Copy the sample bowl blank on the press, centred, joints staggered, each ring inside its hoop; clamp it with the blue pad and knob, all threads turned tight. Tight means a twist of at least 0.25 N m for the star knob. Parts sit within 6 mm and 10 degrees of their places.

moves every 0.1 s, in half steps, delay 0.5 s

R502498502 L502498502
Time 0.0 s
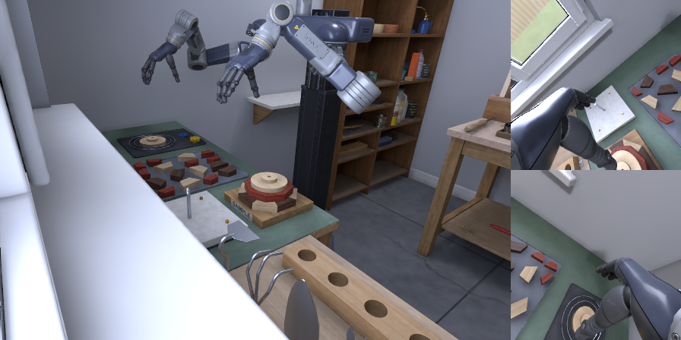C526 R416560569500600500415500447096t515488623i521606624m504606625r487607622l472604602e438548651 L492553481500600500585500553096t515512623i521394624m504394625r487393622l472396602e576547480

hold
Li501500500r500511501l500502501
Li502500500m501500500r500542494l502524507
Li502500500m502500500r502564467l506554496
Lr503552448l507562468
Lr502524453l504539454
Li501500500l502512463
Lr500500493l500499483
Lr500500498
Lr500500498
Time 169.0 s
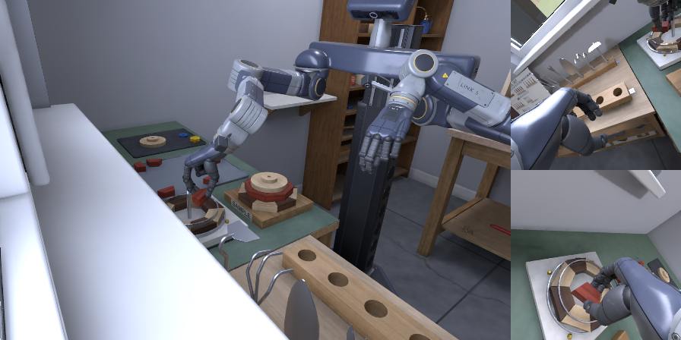C526 R471606432500600500407500537021t519528624i521565625m505563624r490543556l478542551e499547500 L572577422500600500567500574030t515476624i524431625m507430625r490460566l478461559e657553410

R499500504500492500500
R501502506500484500500t501540480
R501502506500480500500
R499502506500482498500e487490516
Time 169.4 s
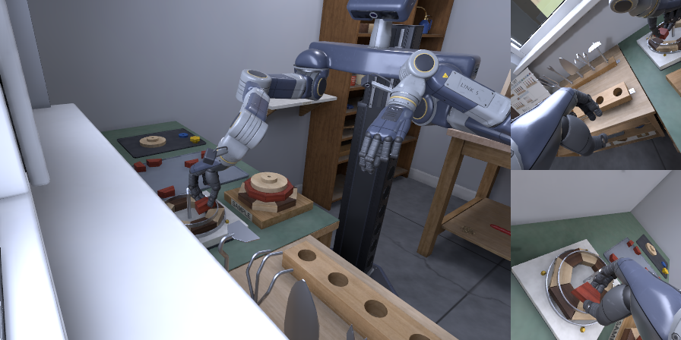C526 R473610432500600500415500553021t519528624i521565625m505563624r490543556l478542551e502550496 L572577422500600500567500574030t515476624i524431625m507430625r490460566l478461559e657553410

R499510504500488498500t500540481
R502518502
R500524502
R498524502
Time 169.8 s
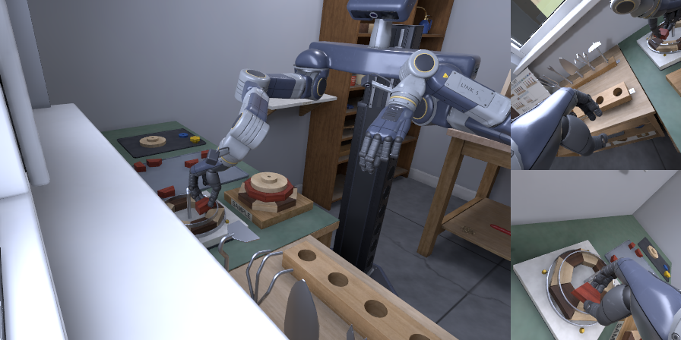C526 R473610433499600500411499546021t518528624i521565625m505564624r490543556l478542551e500549499 L572577422500600500567500574030t515476624i524431625m507430625r490460566l478461559e657553410

R497514504498500500500
hold
R500500502
R502500500t500531487i500481493m501487494
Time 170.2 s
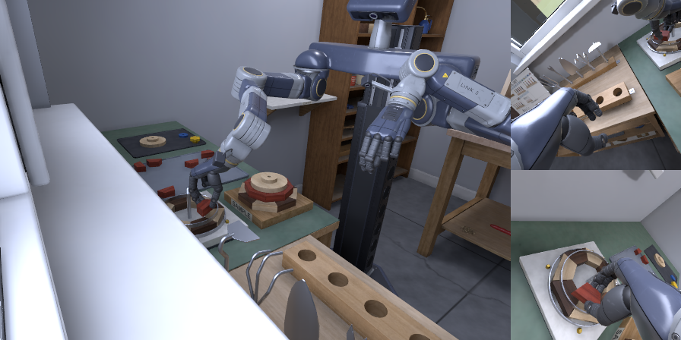C526 R473613433500600500408500540021t516528624i521565625m505564625r490543556l478542551e499550500 L572577422500600500567500574030t515476624i524431625m507430625r490460566l478461559e657553410

Rt500511497i500494498m500495498
Rt501499500i499501500m499500500
Rt501498500i499502500m499501500
Rt501498500i499504500m500503500
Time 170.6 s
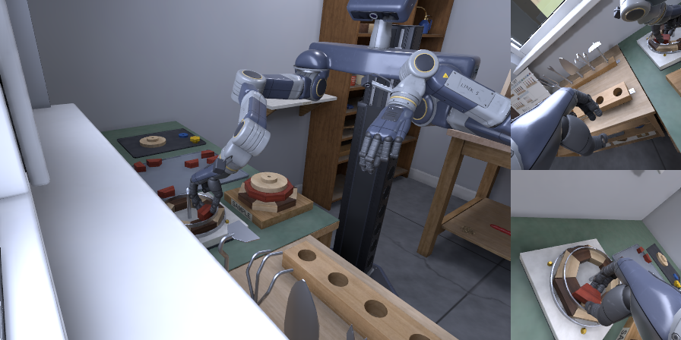C526 R473616433500600500408500540021t515528624i521565625m505564625r490543556l478542551e498551500 L572577422500600500567500574030t515476624i524431625m507430625r490460566l478461559e657553410

Rt500497500i499504500m500504500
Rt500496500i501504500m501506500r500498504l500498504
Rt500498500i502501500m502506500l500499503
Ri503500500m502506500r500498507l501498506
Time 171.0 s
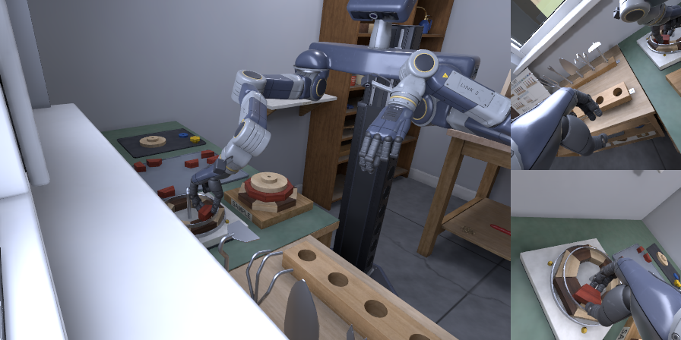C526 R473616433500600500408500540025t515526624i521566625m504565625r490543556l478542551e499551500 L572577422500600500567500574030t515476624i524431625m507430625r490460566l478461559e657553410

Rt500501500m502506500r500500504l501500503
Rm502506501r500500502l500500503
Rm503506501r500500502l500500502
hold
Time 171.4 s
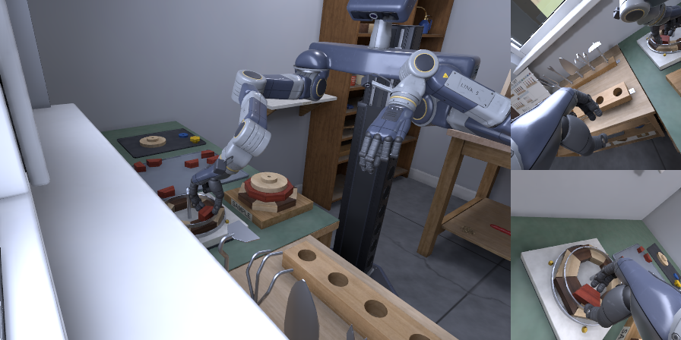C526 R474616433500600500408500540032t515522624i521570625m504568625r490542558l478541553e499551500 L572577422500600500567500574030t515476624i524431625m507430625r490460566l478461559e657553410

R494494501r500500502
R494474501r500500502l501500501
R494446501
R489416504m502505500
R486404514502496500500t500497500i500503500m502507500r500499501l500499501e496450516
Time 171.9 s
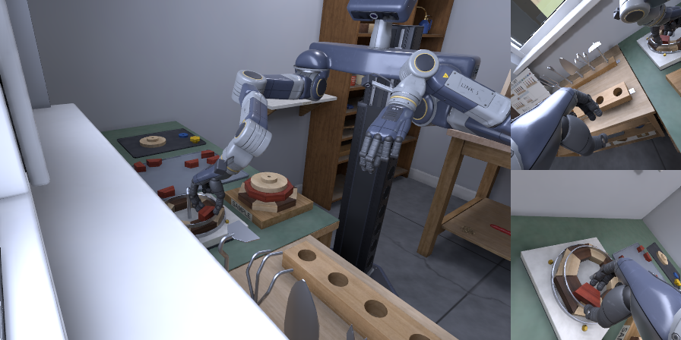C526 R474616433500600499409500541033t515523624i523570625m506571625r490541564l478540558e499551500 L572577422500600500567500574030t515476624i524431625m507430625r490460566l478461559e657553410

R474428541502488500500m500502500e473450545
R454464566500478500500m498498500e450462579
R439496582500472498500m498496500
R434514587500472498500
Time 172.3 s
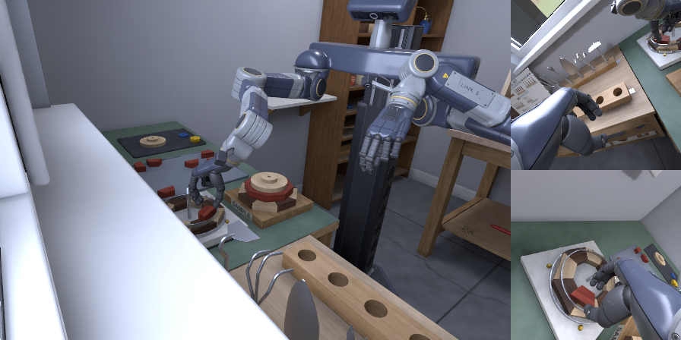C526 R473606433500600499409500540034t515523624i523570626m508575625r490541565l479540559e498547501 L572577422500600500567500574030t515476624i524431625m507430625r490460566l478461559e657553410

R434522589500472500500e455498609
R434522587500472500500e466500608
R434520587500472500500e476500606
R434520587500472500500e484506605
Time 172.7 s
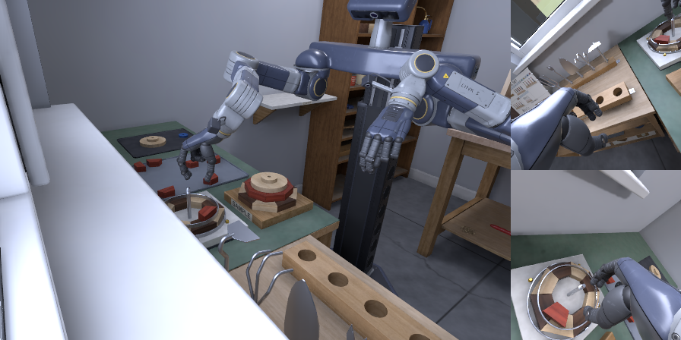C526 R464597445500600500404500527039t515520624i523573626m507575625r490540566l478539560e489538516 L572577422500600500567500574030t515476624i524431625m507430625r490460566l478461559e657553410

R434522587500472500500e489526603
R434522587498474500500e494540604
R434522587498474500500
R434522587500472500500
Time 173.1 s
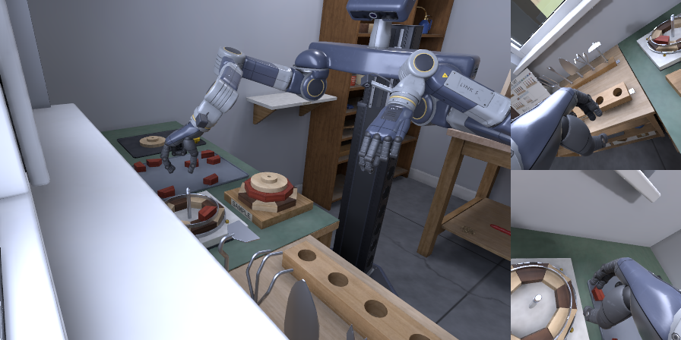C526 R449602463500600500400500506038t515520624i523573626m506573625r490540566l478539560e481538540 L572577422500600500567500574030t515476624i524431625m507430625r490460566l478461559e657553410

R436522588500472500500e515524577
R436520588500472500500e518524569
R434520587500472502500e519530562
R435522585500472502500e517538549
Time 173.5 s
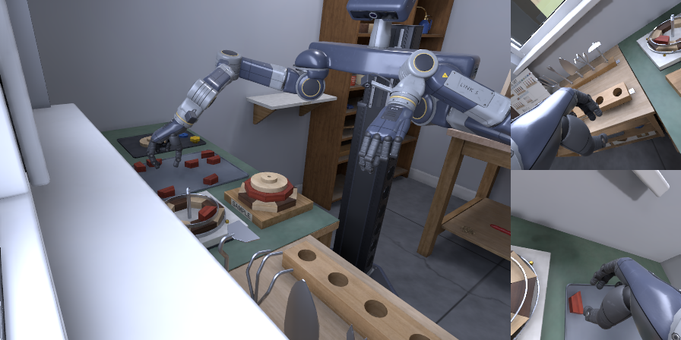C526 R434607482500600500401500485038t515520624i523573626m506573625r490540566l478539560e480544563 L572577422500600500567500574030t515476624i524431625m507430625r490460566l478461559e657553410

R435522585500472502500e513542536
R437522586500472500500e509544522
R439520584500474500500e505544509
R444518575500476502500
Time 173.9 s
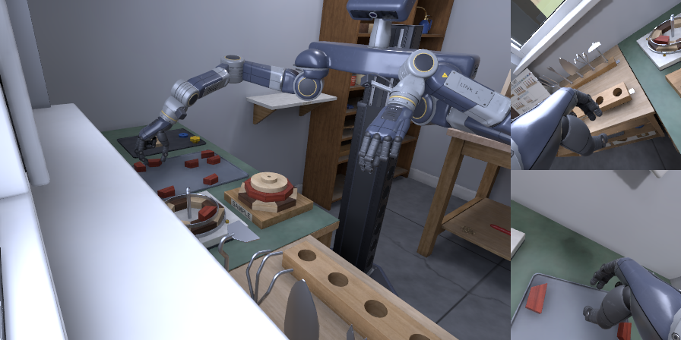C526 R419612501500600500407500464038t515520624i523573626m506573625r490540566l478539560e483550579 L572577422500600500567500574030t515476624i524431625m507430625r490460566l478461559e657553410

R462522553500482502500
R482528528502488502500
R494516511
hold
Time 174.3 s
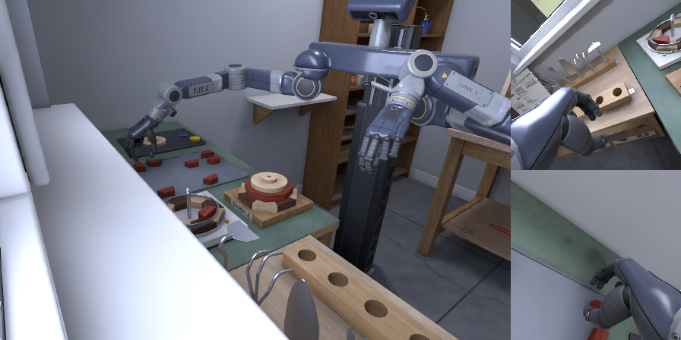C526 R405617520501600500416500446038t515520624i523573626m506573625r490540566l478539560e486559585 L572577422500600500567500574030t515476624i524431625m507430625r490460566l478461559e657554410

hold
hold
hold
hold
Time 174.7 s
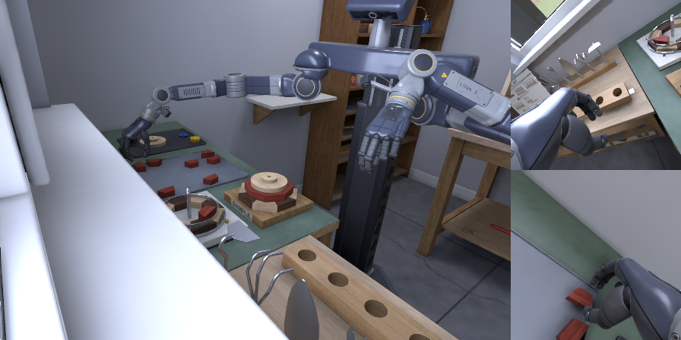C526 R399622527500600500421500438038t515520624i523573626m506573625r490540566l478539560e486566583 L571577422500600500567500574030t515476624i524431625m507430625r490460566l478461559e657553410

R504498499
R505496497
hold
R502498500
hold
R502500500
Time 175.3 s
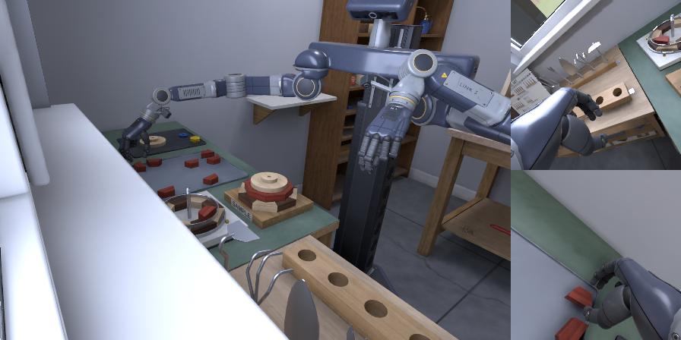C526 R399622527500600500421500439038t515520624i523573626m506573625r490540566l478539560e486565583 L572577422500600500567500574030t515476624i524431625m507430625r490460566l478461559e657553410

R502512500
R502524500500500498500
R502530500
R502526498t500503500i500495500m500496500
R502516500t500511500i500488500m500488500
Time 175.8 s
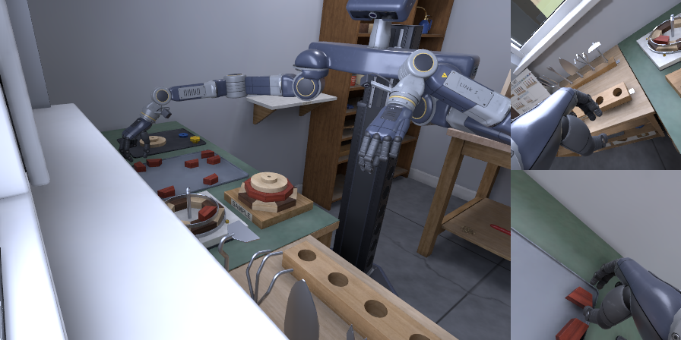C526 R399622527500600500421500439038t515520624i523573626m506573625r490540566l478539560e486565583 L572577422500600500567500574030t515476624i524431625m507430625r490460566l478461559e657553410

R502504500i500488500m500488500
Rt500510501i500494500m500495500
Rt501507498i500496498m500497498
Rt503524491i498488495m499489494r500500497l501501498
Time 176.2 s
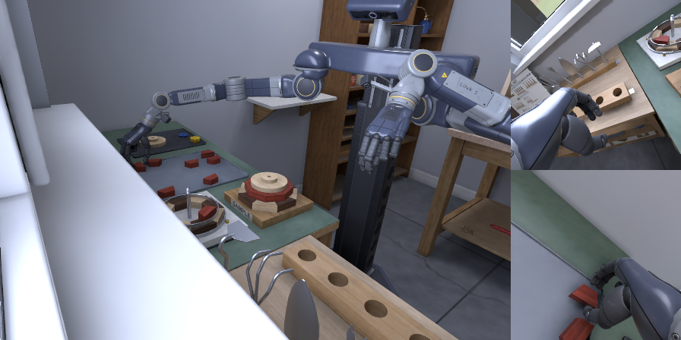C526 R399628527501600500421501439037t515520624i523572626m506573625r490540566l478539560e486569582 L572577422500600500567500574030t515476624i524431625m507430625r490460566l478461559e657553410

Rt505538482i497480492m499481490
R502494500t506542479i497478491m499480490r500500497l501501497
R502476500i497477491m499479490r500500497l501500497
R504454499r500500497e499472506
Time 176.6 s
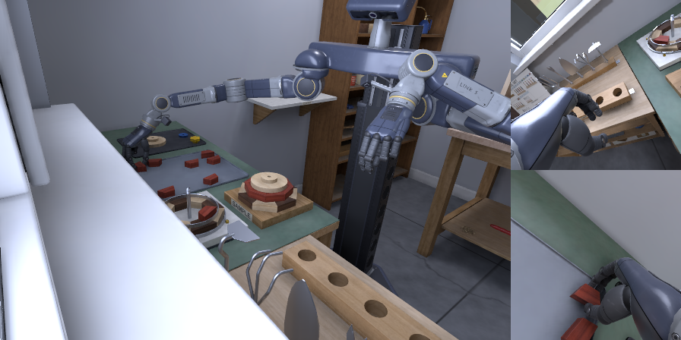C526 R399629527501600500421501439024t515526625i524565626m506566626r490540566l478539560e486569582 L572577422500600500567500574030t515476624i524431625m507430625r490460566l478461559e657553410

R516436486500502500500r500500497l500500498e500456512
R531430468500504500500r500500497l500500498
R550450447500506500500
R565476429500508500500r500501497l500501498
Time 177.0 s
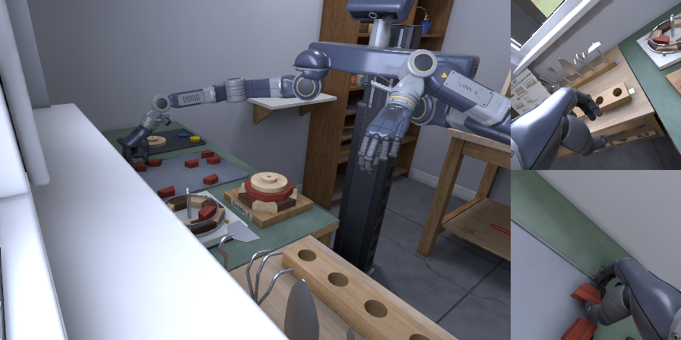C526 R399627527501600500421501439021t515528624i525564625m507565625r490540563l479540557e486569582 L571577422500600500567500574030t515476624i524431625m507430625r490460566l478461559e657553410

R570490422500510500500e497468495
R570490422498510500500e494462487
R572490422498510500500r500501499l500501498
R573492420500510498500
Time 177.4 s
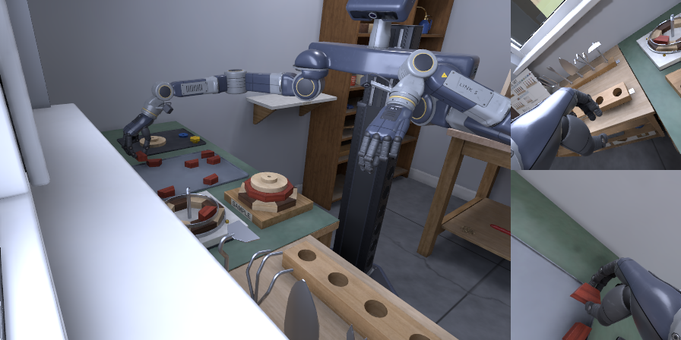C526 R405615520500600500419500441021t515528624i525564625m507565625r490540559l479540554e486560585 L572577422500600500567500574030t515476624i524431625m507430625r490460566l478461559e657553410

R572490422500508498500
R572492422500508500500r500501499e483478453
R570492422500510500500e482476445
R570490422500510500500e483484441
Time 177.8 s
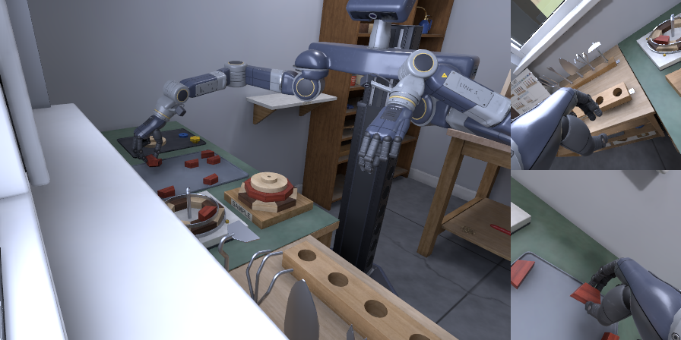C526 R420613503500600500415500447021t515528624i525564625m507565625r490541557l478541552e485552583 L572577422500600500567500574030t515476624i524431625m507430625r490460566l478461559e656554410

R572492422500510500500e484490433
R572492422500510500500e487488427
R570492424500508500500e489492422
R570490422500508500500e494494418
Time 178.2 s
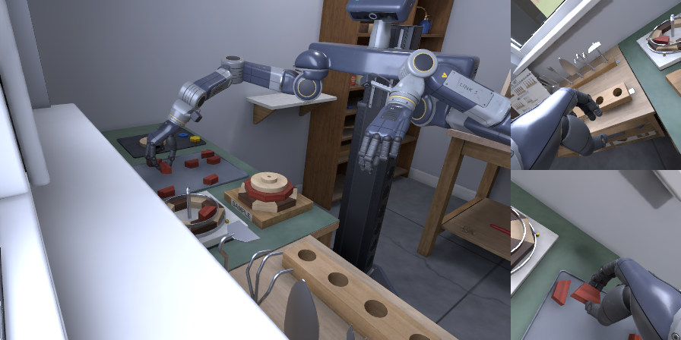C526 R436611486500600500412500453021t515528624i525564625m507565625r490542556l478542551e482547573 L572577422500600500567500574030t515476624i524431625m507430625r490460566l478461559e657553410

R572490422500510500500e498500409
R570492424500510500500e504500408
R568492425500508500500e510500408
R565494431500508500500e515502413
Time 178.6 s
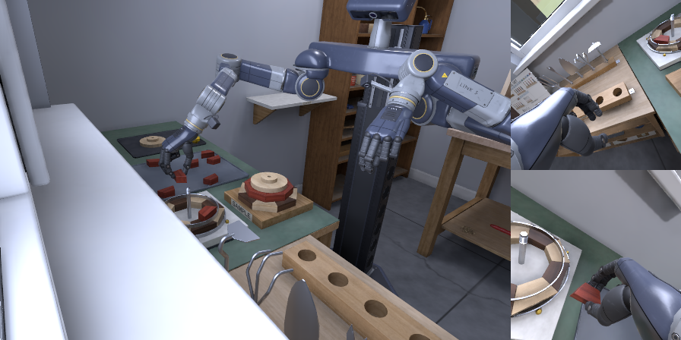C526 R451610469500600500409500459021t515528624i525564625m507565625r490542556l478542551e479545558 L572577422500600500567500574030t515476624i524431625m507430625r490460566l478461559e657553410

R548502449500506500500e514506433
R529510470500504500500e510510457
R514508488t507541480r499501500e505508481
Re503500490
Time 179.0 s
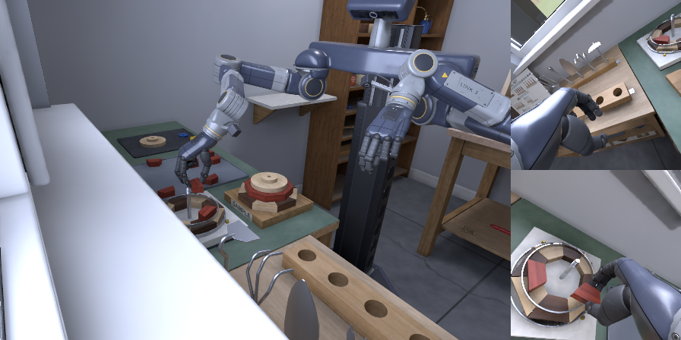C526 R466608451500600500406500465021t515528624i525564625m507565625r490542556l478542551e480545538 L572577422500600500567500574030t515476624i524431625m507430625r490460566l478461559e657553410

hold
hold
hold
hold
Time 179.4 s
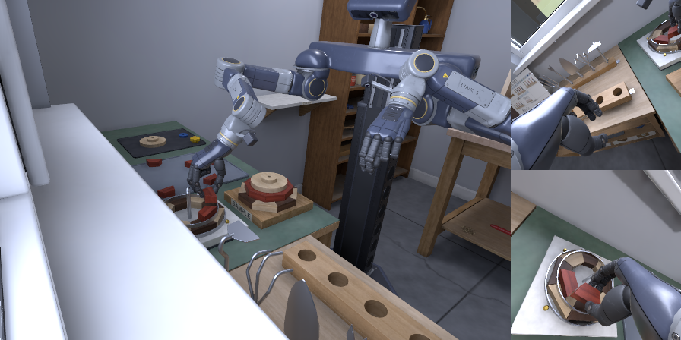C526 R474610443500600500405500469021t515528624i525564625m507565625r490542556l478542551e482546528 L572577422500600500567500574030t515476624i524431625m507430625r490460566l478461559e657553410

hold
R499500504
hold
R500498502
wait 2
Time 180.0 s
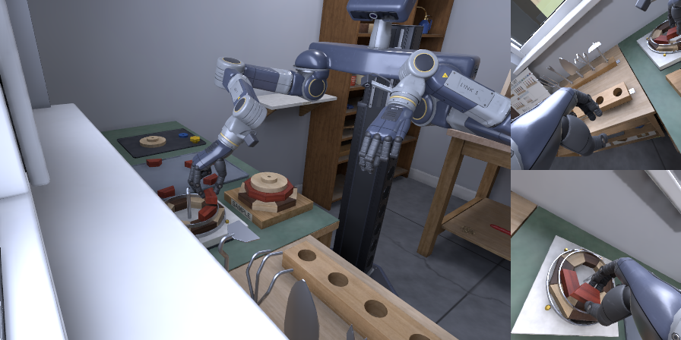C526 R474610443500600500405500469021t516528624i525564625m507565625r489543556l478542551e482545528 L572577422500600500567500574030t515476624i524431625m507430625r490460566l478461559e657553410

R499500504500498500500
R497502508500496500500
R497504508500494500500
R497504508
R499512506498498500500
R502520502
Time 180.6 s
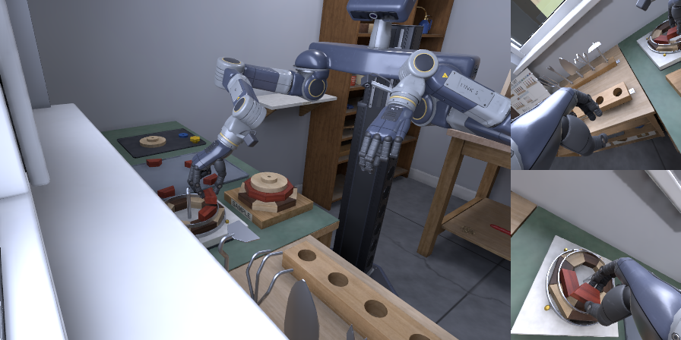C526 R473610443500600500405500468021t516528624i525564625m507565625r489543556l478542551e482545529 L572577422500600500567500574030t515476624i524431625m507430625r490460566l478461559e657553410

R502522502
R500520502
R500512502
R502504500
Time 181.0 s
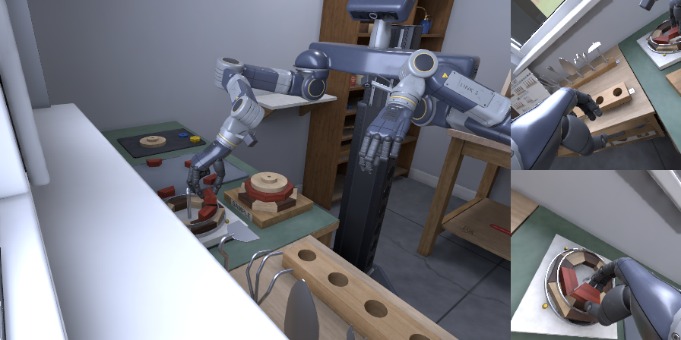C526 R473611445500600500406500465021t516528624i525564625m507565625r489543556l478542551e481546531 L572577422500600500567500574030t515476624i524431625m507430625r490460566l478461559e657553410

R506500499500508500500
R509498497500516500500t504532487i496482493m498484493
R507498497500512500500t501512497i499494498m499494498
Rt500499500i500501500m500501500
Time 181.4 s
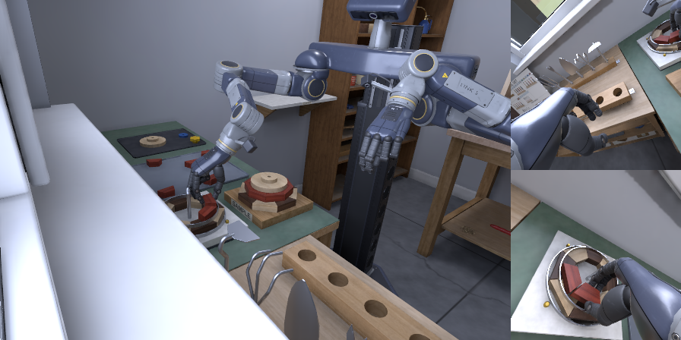C526 R473616445500600500406500465021t516528624i525564625m507565625r489543556l478542551e481549530 L572577422500600500567500574030t515476624i524431625m507430625r490460566l478461559e657553410

Rt500498500i501502500m501502500
Rt500497500i500503500m501503500
Rt500497500i500504500m500504500
Rt500497500i500504500m499505500r500499502l500499504
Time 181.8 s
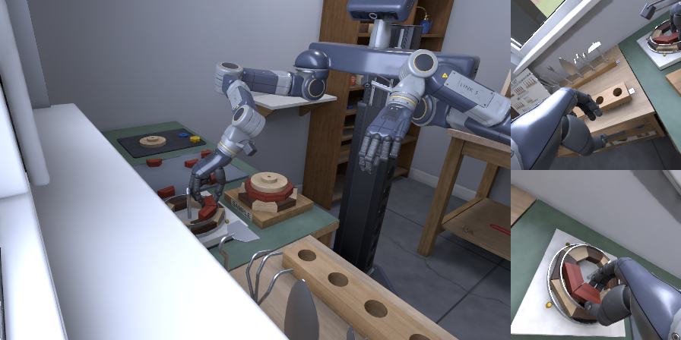C526 R474616444500600500404500472022t516528624i524565625m507565625r489543556l478542551e482550528 L572577422500600500567500574030t515476624i524431625m507430625r490460566l478461559e657553410

Rt500498500m499502500r500498506l500499503
Rt499500500i499501500r500499504l501498506
Rl501500503
Rr501498503l500500503
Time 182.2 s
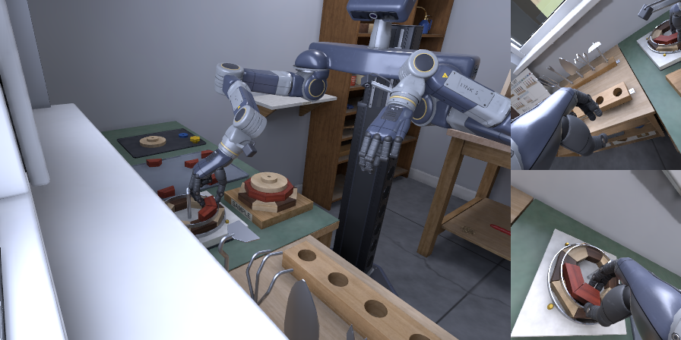C526 R474616444500600500404500472028t516524624i525567625m508568625r489543556l478542551e482550527 L572577422500600500567500574030t515476624i524431625m507430625r490460566l478461559e657553410

Rr501498504l500500502
hold
R500496502r500501503l501499502
R502478502e503484496
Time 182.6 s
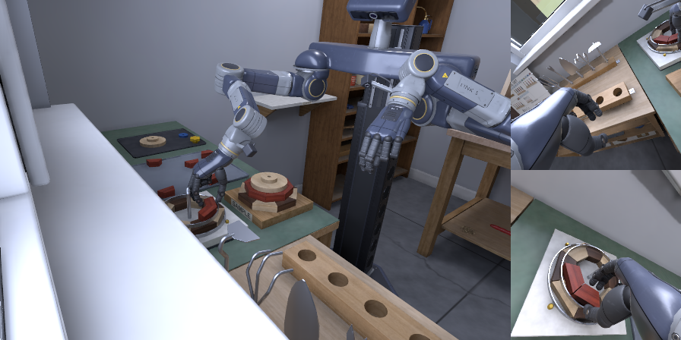C526 R474616444500600500404500472033t515522624i524571625m507571625r490541561l478540556e482550527 L572577422500600500567500574030t515476624i524431625m507430625r490460566l478461559e657553410

R501462508500502500500t500497500i500503500m500503500
R498466530500510500500
R494480556500518500500i500502500
R490494579500526500500
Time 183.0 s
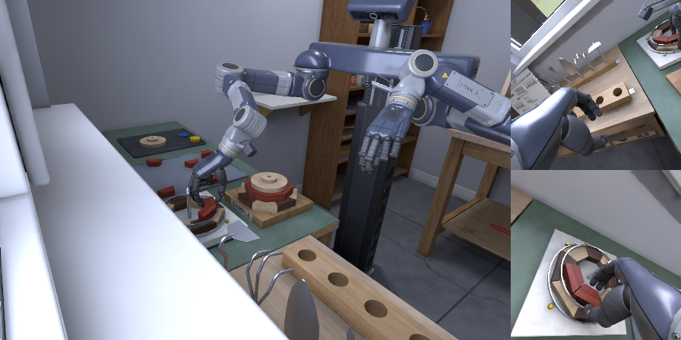C526 R474616444500600500404500472033t515523624i524571625m507570625r491539565l478540558e482550527 L572577422500600500567500574030t515476624i524431625m507430625r490460566l478461559e657553410

R488504595500532500500e490490555
R487506603500534500500e491492561
R488506605502534500500e492496564
R488508605502534498500e497496562
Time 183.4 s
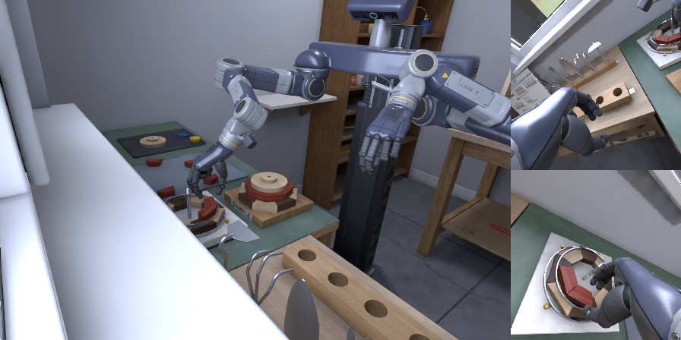C526 R473610448500600500403500477037t515521624i524573625m507573625r490540566l479539559e481545532 L572577422500600500567500574030t515476624i524431625m507430625r490460566l478461559e657553410

R488510605500534498500e500498567
R489508603500534500500e502502567
R489508603502534500500e506500568
R488508605502536500500e510500568
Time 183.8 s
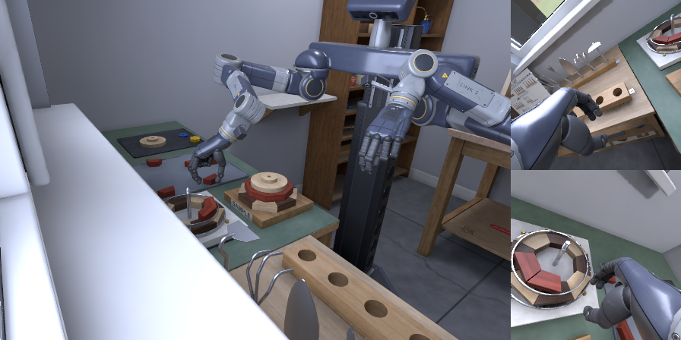C526 R470610468499600499400499501038t515520624i524573625m507573625r490540566l479539559e479544546 L572577422500600500567500574030t515476624i524431625m507430625r490460566l478461559e657553410

R489508603500536500500e514500571
R489508603500534498500e519500574
R489508603500534498500e524500570
R489508603502534500500e526500567
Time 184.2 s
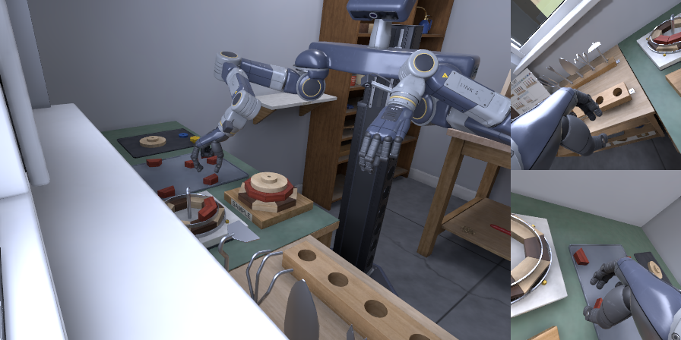C526 R468612491500600499404500526038t515520624i524573625m507573625r490540566l479539559e480543561 L572577422500600500567500574030t515476624i524431625m507430625r490460566l478461559e657553410

R489508603502534500500e530498567
R489508603500534500500e536500568
R489506603500534500500e541498565
R489508603502534500500e541502561
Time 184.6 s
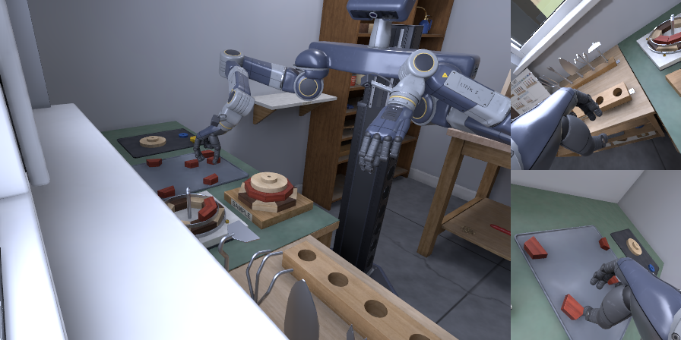C526 R465615514500600499414501551038t515520624i524573625m507573625r490540566l479539559e484543578 L572577422500600500567500574030t515476624i524431625m507430625r490460566l478461559e657553410

R489508601502534500500e542498555
R490508596500532500500
R490508583500528500500
R494514556502518500500
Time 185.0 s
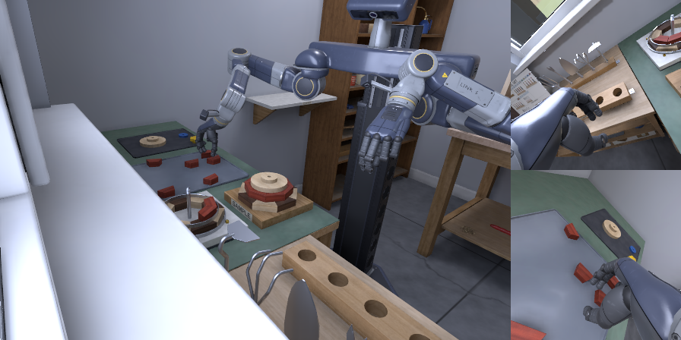C526 R462616536500600499430501571038t515520624i524573625m507573625r490540566l479539559e492543593 L572577422500600500567500574030t515476624i524431625m507430625r490460566l478461559e657553410

R498520530502510500500
R500514512
hold
hold
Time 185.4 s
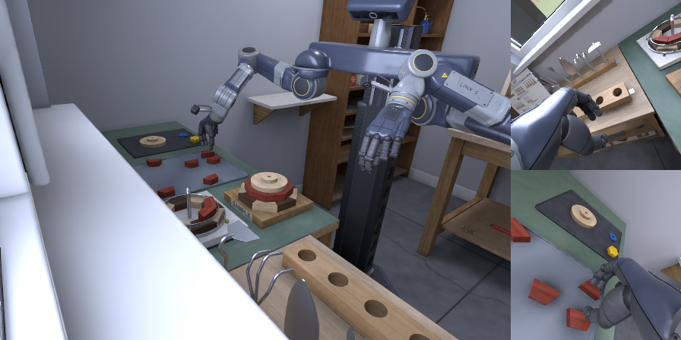C526 R459618558500600499450501586038t515520624i524573625m507573625r490540566l479539559e501543604 L572577422500600500567500574030t515476624i524431625m507430625r490460566l478461559e657553410

hold
hold
hold
R502500498
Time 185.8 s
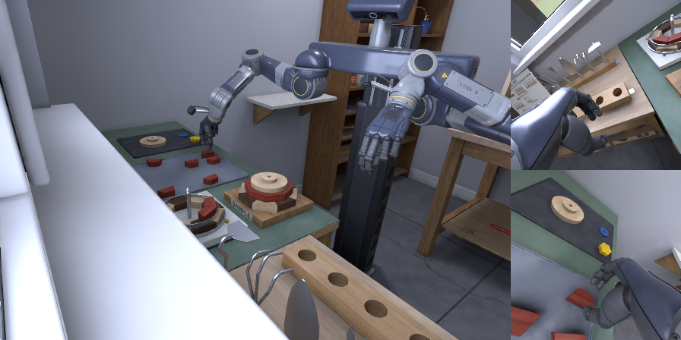C526 R458622564500600500456500590038t515520624i524573625m507573625r490540566l479539559e502545606 L572577422500600500567500574030t515476624i524431625m507430625r490460566l478461559e657553410

hold
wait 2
R504512501500498500500
R506524499500496500500e498508502
R506528499e494510497
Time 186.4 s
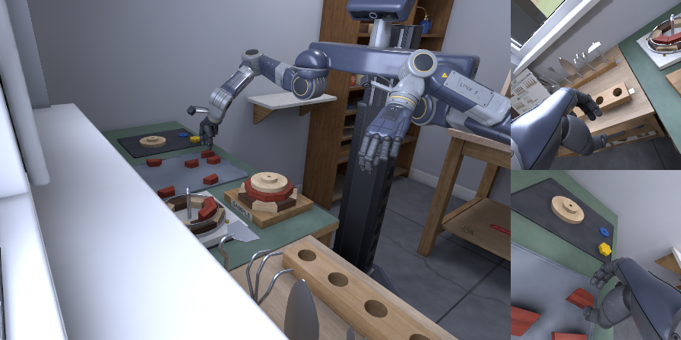C526 R458622564500600500456500590038t515520624i524573625m507573625r490540566l479539559e502545605 L572577422500600500567500574030t515476624i524431625m507430625r490460566l478461559e657553410

R504526501
R502516500
hold
hold
Rt500505500i500495500m499496500
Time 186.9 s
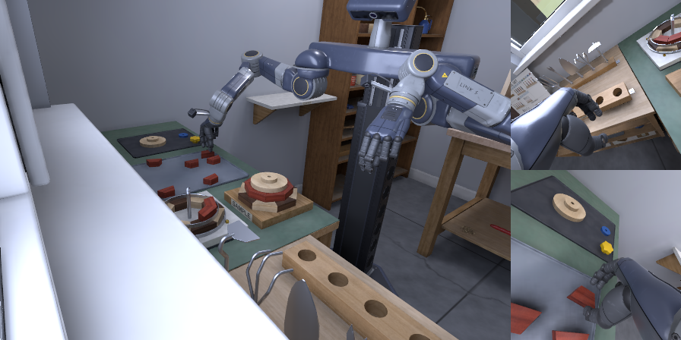C526 R459625563500600500454500589038t515520624i524573625m507573625r490540566l479539559e502547605 L572577422500600500567500574030t515476624i524431625m507430625r490460566l478461559e657553410

Rt500512500i500488500m499488500
R502500502t500512500i500488500m500488500
Rt500503500i500499500m500498500
Rt502516495i499494497m500495497r500500498l500500499
Rt504532487i498486494m499488493r500500497l500500497
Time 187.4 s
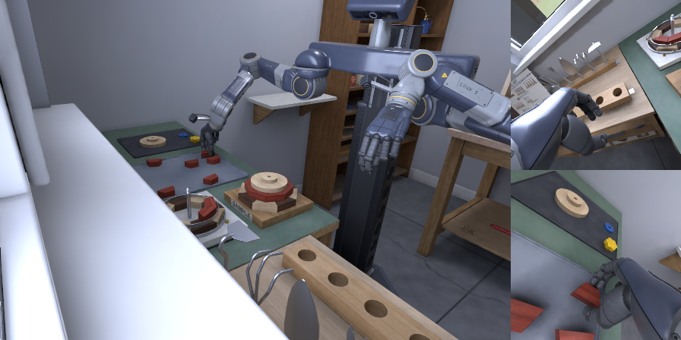C526 R459628563500600500454500589038t515520624i524573625m507573625r490540566l479539559e501548605 L572577422500600500567500574030t515476624i524431625m507430625r490460566l478461559e657553410

R500500500t505541479i497479491m499481490
Rt505539481r500500497l501501497
Rt505540480i497477491m499479490r500500497l501501498
Rl501501498
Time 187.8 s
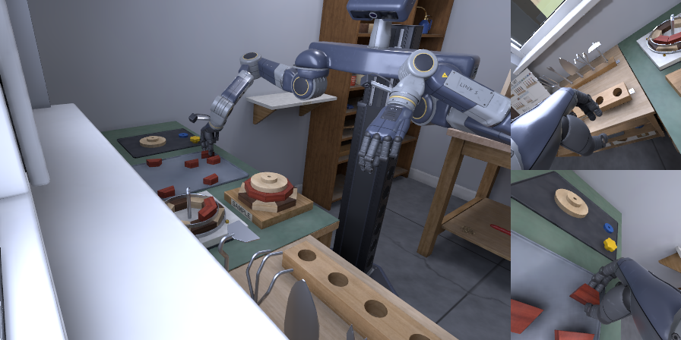C526 R459628564500600500454500589025t515526625i524566626m506566626r490540566l479539559e501548605 L572577422500600500567500574030t515476624i524431625m507430625r490460566l478461559e657553410

Rr500500497l500500498
R502496500
R502478500i495478492r499500497l500500498
R503460496500498502500
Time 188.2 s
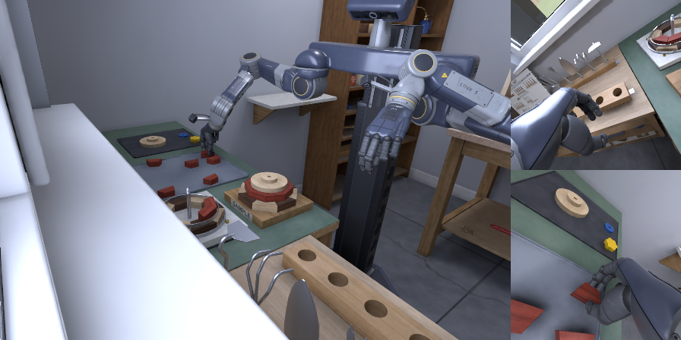C526 R459629564500600500454500589021t515530624i524566625m506566625r490540562l479540556e501548605 L572577422500600500567500574030t515476624i524431625m507430625r490460566l478461559e657553410

R505456482500488502500
R505462464500476500500i497477491r500501498l500501499e496472489
R505474438500464500500e483476479
R504484418500454500500
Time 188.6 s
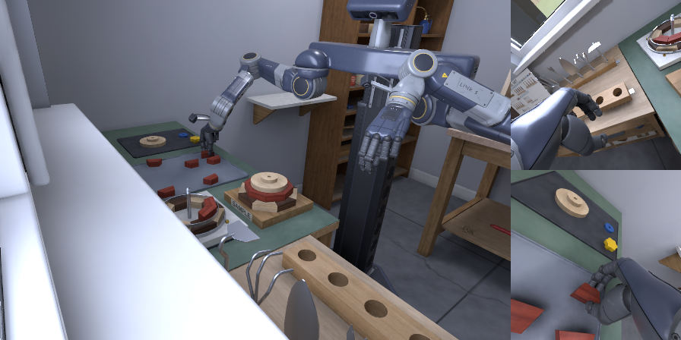C526 R459628563500600500454500589021t515529624i525565625m506566625r491540559l479540554e501548605 L572577422500600500567500574030t515476624i524431625m507430625r490460566l478461559e657553410

R506488408500448500500
R508488406500444500500r500502499l500501499
R508488404498444500500e473490464
R506488404498444500500
